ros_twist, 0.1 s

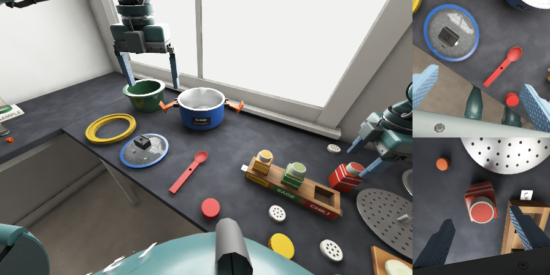R 421 -368 116, 0 0 -100, -99 17 0, 74. L 484 193 280, 0 0 -100, 0 -100 0, 110. Base. Camera 112 10 441, 73 9 -67, 12 -99 0

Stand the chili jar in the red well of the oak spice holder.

right_twist: {linear: {x: -0.008, y: -0.021, z: -0.080}, angular: {x: 0.00, y: 0.00, z: 0.00}}
right_gripper: {position: 0.060}
left_twist: {linear: {x: 0.000, y: 0.000, z: 0.000}, angular: {x: 0.00, y: 0.00, z: 0.00}}
left_gripper: {position: 0.110}
cmd_vel: {linear: {x: 0.000, y: 0.000}, angular: {z: 0.00}}
